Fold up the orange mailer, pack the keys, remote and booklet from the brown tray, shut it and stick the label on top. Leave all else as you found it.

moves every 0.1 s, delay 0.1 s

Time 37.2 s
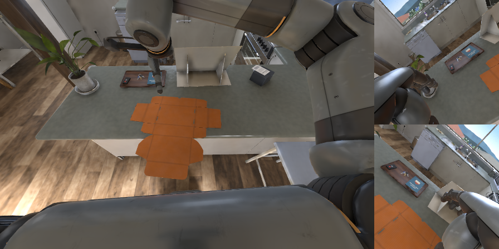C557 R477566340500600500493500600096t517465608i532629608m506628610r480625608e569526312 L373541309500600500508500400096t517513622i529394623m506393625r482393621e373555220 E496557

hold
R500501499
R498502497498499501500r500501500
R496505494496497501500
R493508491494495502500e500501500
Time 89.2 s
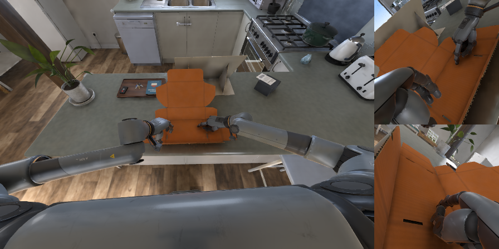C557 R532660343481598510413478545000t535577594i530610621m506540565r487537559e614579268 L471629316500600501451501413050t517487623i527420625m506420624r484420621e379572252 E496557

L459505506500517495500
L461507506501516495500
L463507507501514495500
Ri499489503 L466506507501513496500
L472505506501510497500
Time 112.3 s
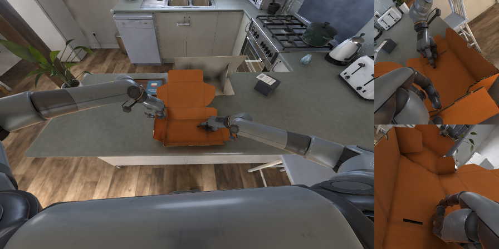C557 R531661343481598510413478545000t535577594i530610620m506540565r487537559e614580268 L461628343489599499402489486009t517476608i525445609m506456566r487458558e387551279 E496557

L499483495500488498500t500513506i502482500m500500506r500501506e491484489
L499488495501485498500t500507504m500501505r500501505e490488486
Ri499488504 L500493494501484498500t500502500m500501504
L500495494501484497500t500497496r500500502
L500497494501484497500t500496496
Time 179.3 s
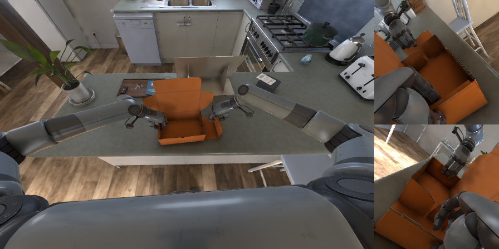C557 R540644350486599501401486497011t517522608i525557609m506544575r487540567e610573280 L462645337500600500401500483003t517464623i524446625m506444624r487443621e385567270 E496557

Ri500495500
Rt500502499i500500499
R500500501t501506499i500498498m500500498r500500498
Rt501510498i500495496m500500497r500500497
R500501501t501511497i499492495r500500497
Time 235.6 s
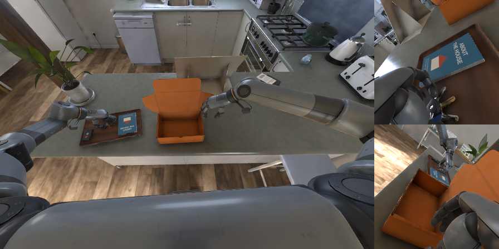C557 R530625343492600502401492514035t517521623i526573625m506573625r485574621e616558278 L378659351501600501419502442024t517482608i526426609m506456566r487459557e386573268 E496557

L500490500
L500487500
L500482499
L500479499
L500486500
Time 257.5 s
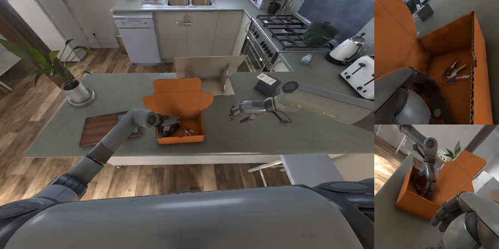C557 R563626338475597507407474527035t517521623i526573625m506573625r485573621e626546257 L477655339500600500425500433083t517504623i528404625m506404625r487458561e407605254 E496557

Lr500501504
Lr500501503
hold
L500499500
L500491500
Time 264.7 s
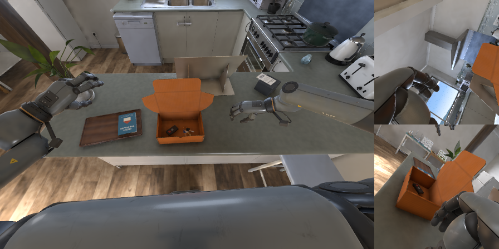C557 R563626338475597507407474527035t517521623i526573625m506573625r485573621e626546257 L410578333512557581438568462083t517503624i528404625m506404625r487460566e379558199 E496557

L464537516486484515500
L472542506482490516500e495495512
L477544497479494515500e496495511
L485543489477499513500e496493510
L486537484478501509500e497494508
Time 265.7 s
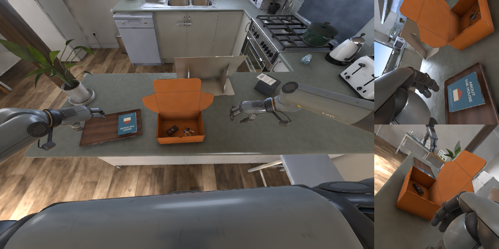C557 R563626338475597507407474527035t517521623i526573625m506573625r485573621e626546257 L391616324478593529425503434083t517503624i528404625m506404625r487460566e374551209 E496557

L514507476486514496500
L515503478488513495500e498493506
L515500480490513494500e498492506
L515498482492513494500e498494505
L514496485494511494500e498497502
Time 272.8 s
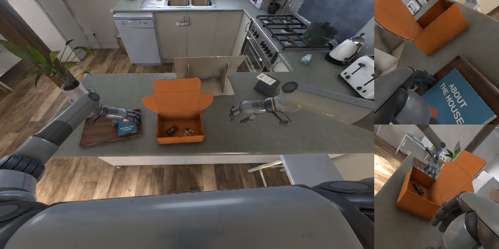C557 R563626338475597507407474527035t517521623i526573625m506573625r485573621e625546258 L407657350502600506404503473096t517522617i530387620m506386621r479367608e387583261 E496557

L499499499499500500500
hold
Lt500499500
hold
hold
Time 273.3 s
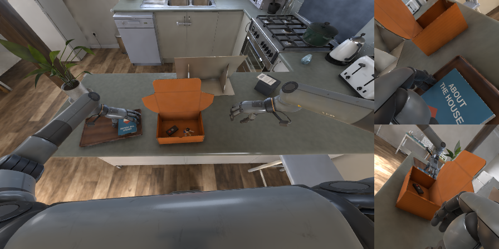C557 R563626338475597507407474527035t517521623i526573625m506573625r485573621e626546257 L407657350502600505404503473096t517521618i530387620m506386621r479367608e388582261 E496557

Lt499503499i500504502m500504501
Lt500501500
Lt500499501i500504502m500504501
Lt501493503i500504501m500502501
L500500500t500498501i500502501m500502501
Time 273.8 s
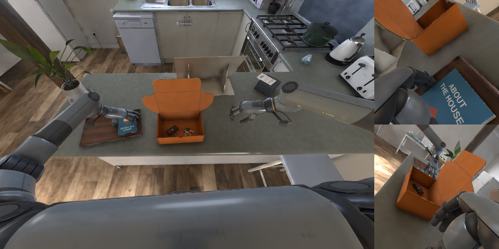C557 R563626338475597507407474527035t517521623i526573625m506573625r485573621e626546257 L407657350502600505404503473096t517521618i529390621m506390622r479367608e388582261 E496557

Lt500498501i500504501m500504501
Li500504502m500504501
Lm500504501
Li500504501
Li500504501m500501500
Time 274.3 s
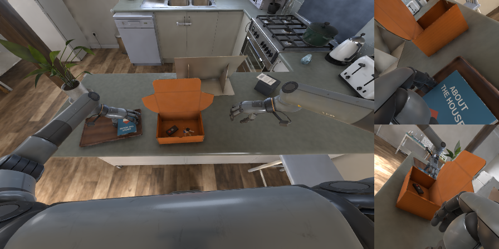C557 R563626338475597507407474527035t517521623i526573625m506573625r485573621e626546257 L407657350502600505404503473096t517519619i529394623m506393623r479367608e387582261 E496557

hold
Li500501500
hold
L499500500
L499499500
L500497500
L500495500i500502500
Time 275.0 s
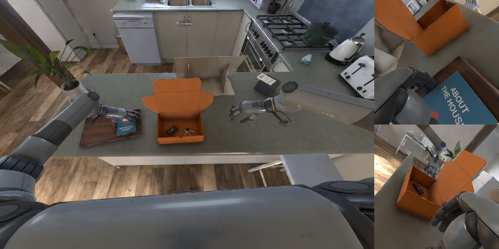C557 R563626338475597507407474527035t517521623i526573625m506573625r485573621e626546257 L407656350502600505404503473096t517519619i529397623m506393623r479367608e387582261 E496557

L500493500
L500490500
L501487500i500501501
L500486499
L500490499
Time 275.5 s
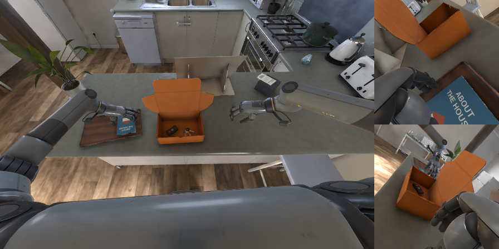C557 R563626338475597507407474527035t517521623i526573625m506573625r485573621e626546257 L407651350502600505404503473096t517518619i529398624m506393623r479367608e386581260 E496557

hold
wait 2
Li500498499m500499500
hold
L500500500
Li500501500
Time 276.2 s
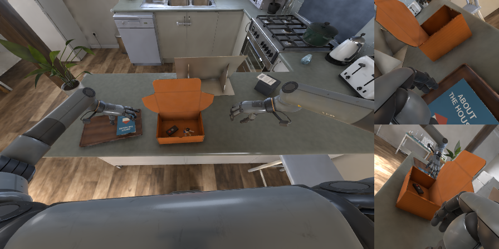C557 R563626338475597507407474527035t517521623i526573625m506573625r485573621e626546257 L407649350502600505404503473096t517518619i529397623m506392623r479367608e385580259 E496557

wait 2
Li500501500
hold
Li500501500
Li500501500
hold
Li500502500
Lt500498501i501490498m500497500r502521511
L497503500500502500500t500499500i501488497m500496499
L495506500501504499500m500496499
L497505500
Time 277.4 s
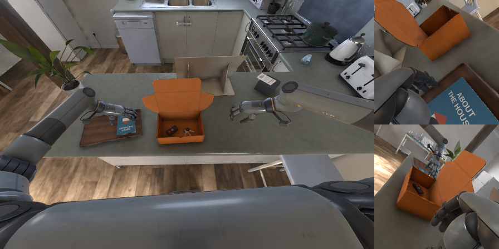C557 R563626338475597507407474527035t517521623i526573625m506573625r485573621e626546257 L406650350502600505403503475096t517517619i529391621m506389622r481385618e386580260 E496557

Lt500501500
hold
hold
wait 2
Lr499487494
Lr498484492
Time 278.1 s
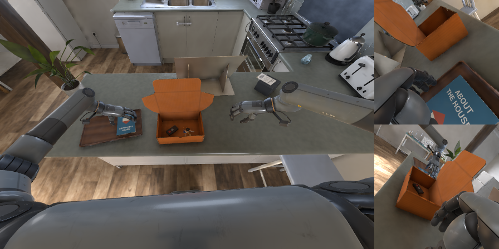C557 R563626338475597507407474527035t517521623i526573625m506573625r485573621e626546257 L406651350503600506403504476096t517518619i530389621m506388622r481387618e386581260 E496557

Lr498485492
Lr499490493
L500500500r499494496
hold
hold
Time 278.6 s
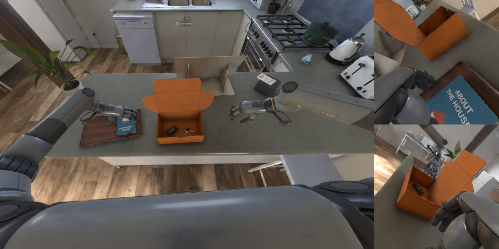C557 R563626338475597507407474527035t517521623i526573625m506573625r485573621e626546257 L406651350503600506403504476096t517518619i530389621m506388622r479367607e386581260 E496557

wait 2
L500508500500502500500
L499515501500503501500
L500516501
L500512501
L500506500
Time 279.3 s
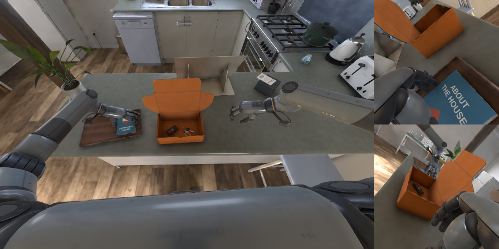C557 R563626338475597507407474527035t517521623i526573625m506573625r485573621e626546257 L405656350503600505402504479096t517518619i530389621m506388622r479367607e388582263 E496557

hold
hold
hold
L499501500
L499500499499500500500
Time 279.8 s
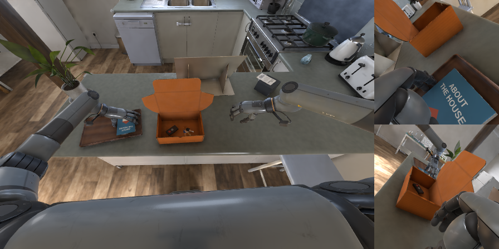C557 R563626338475597507407474527035t517521623i526573625m506573625r485573621e626546258 L405657351502600506402503479096t517519619i530389621m506387622r479367607e389583263 E496557

hold
L500500500
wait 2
Lt499505498i500502501m500504501
Li500505502m500505501
Lt500499501
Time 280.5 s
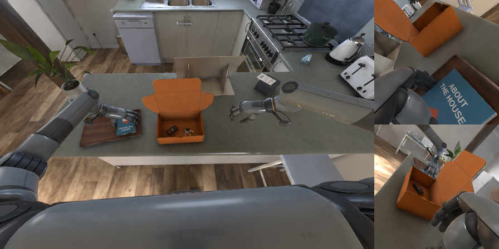C557 R563626338475597507407474527035t517521623i526573625m506573625r485573621e626546257 L405657350502600505402503479096t517521618i530390621m506389622r479367607e389583263 E496557

Lt501492503i500505501m500502501
Lt501494503i500502501m500502502
Lt501493503i500505502m500505501
hold
Li500505501m500504500
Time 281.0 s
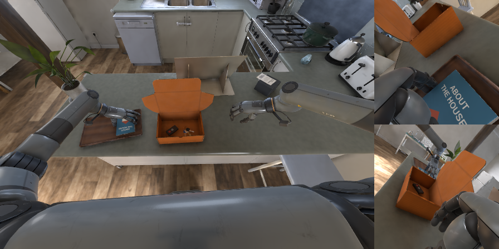C557 R563626338475597507407474527035t517521623i526573625m506573625r485573621e626546257 L405656350502600505402503479096t517517620i529395623m506392623r479367607e389583263 E496557

Lt501497501i500505501m500501500
Lm500499500
Li500503501
Lm500498500
hold
L500501500
L500500500m500501500
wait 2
Lt500501500i500504501m500504501
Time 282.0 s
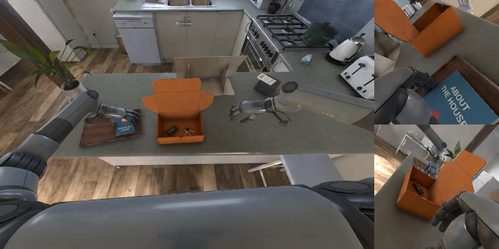C557 R563626338475597507407474527035t517521623i526573625m506573625r485573621e626546257 L405656350502600505402503479096t517517620i529397624m506394623r479367607e389582263 E496557

Lt501497501i500505501m500505500
hold
Lt501495502i500503501m500505501
Lm500505501
Lt500496502
Lm500504500
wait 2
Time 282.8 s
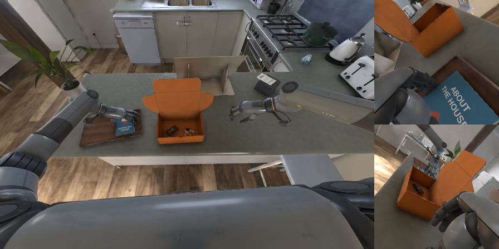C557 R563626338475597507407474527035t517521623i526573625m506573625r485573621e626546257 L405656350502600505402503479096t517517620i529398624m506399623r479367607e389582263 E496557

L499500500
L499499500
L499497500
L500495500
L500493500
L500491500
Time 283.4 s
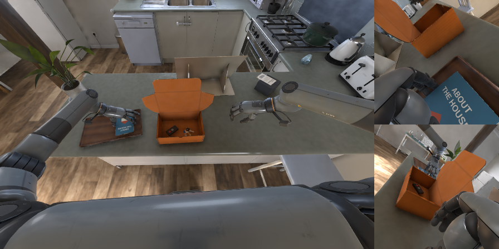C557 R563626338475597507407474527035t517521623i526573625m506573625r485573621e626546257 L405655350502600505402503479096t517517620i529399624m506400623r479367607e388582263 E496557

L500488499i500503501m500503500
L500486499
L500491500
L500497500
hold
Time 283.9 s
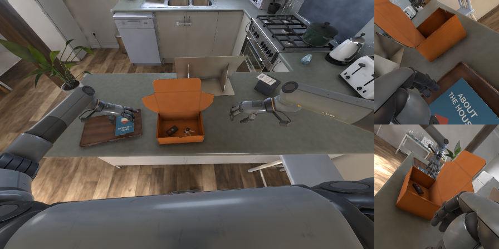C557 R563626338475597507407474527035t517521623i526573625m506573625r485573621e626546257 L405649350502600505402503479094t518513622i528402625m506403623r479367607e386580261 E496557

hold
L494505499499498501500t499501499i501490497m500489500r502519511e498497500
L489509498499495502500t499507496i502485494m500483497r502519510
L491506499499496502500t499508495i502485493m500483496r501513506
Lt500507496r500504500
hold
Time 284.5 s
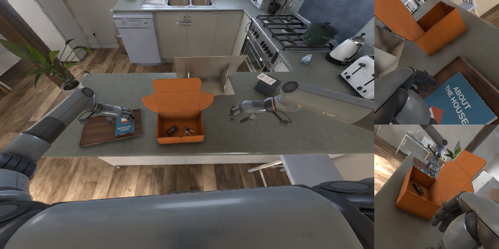C557 R563626338475597507407474527035t517521623i526573625m506573625r485573621e626546257 L402652350499600503403500474096t517519618i530388619m506386621r481384617e386579261 E496557

hold
hold
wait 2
Lt500501501
Lt501492505
Lt501492504
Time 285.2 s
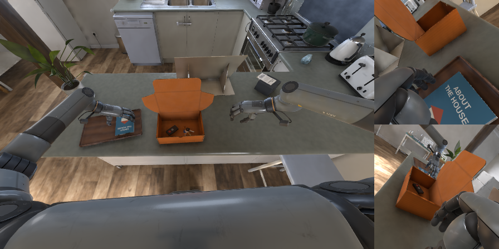C557 R563626338475597507407474527035t517521623i526573625m506573625r485573621e626546257 L402652350499600503403500474096t517521617i530385618m506384620r481385616e386579261 E496557

Lt501496502
hold
hold
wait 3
L501506500500501500500
L502512499
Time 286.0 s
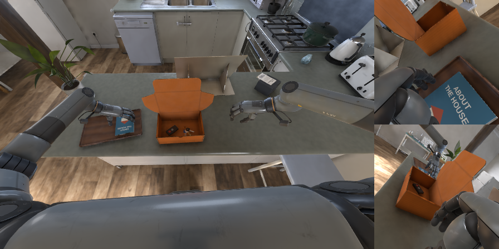C557 R563626338475597507407474527035t517521623i526573625m506573625r485573621e626546257 L402652350499600503403500474096t518517620i530385618m506384620r481385616e386579261 E496557

L502512499500501500500
L501509500
L500505500
hold
hold
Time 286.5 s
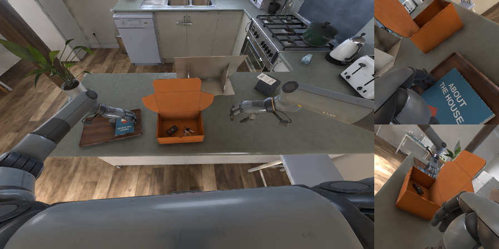C557 R563626338475597507407474527035t517521623i526573625m506573625r485573621e626546257 L403657350499600503403500475096t518517620i530385618m506384620r481385616e388581262 E496557

L500500500500500501500t500496502
L500500500500500502500
L500500500500500502500t500495502
Lt500497501
Lt500501499
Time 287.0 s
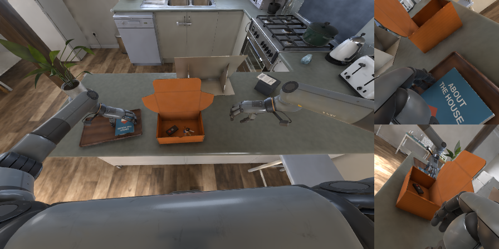C557 R563626338475597507407474527035t517521623i526573625m506573625r485573621e626546257 L403656350497600503403498476096t518514622i530385618m506383619r481385616e387581262 E496557

Lt500505498
Lt500498500r500502502
Lt501496501
Lt501494501r500501501
Lt500496501r500499500
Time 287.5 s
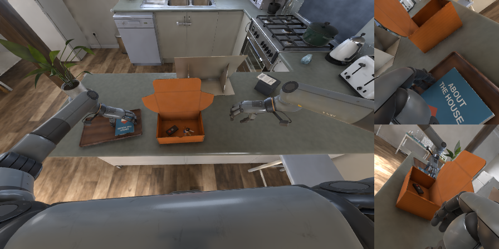C557 R563626338475597507407474527035t517521623i526573625m506573625r485573621e626546257 L403656350497600503403498476096t518512622i530385618m506383619r481386617e387581262 E496557

Lt500500501r500498500
Lt500502499
Lt500502499r500498499
Lt500501499r500497499
L500501500
hold
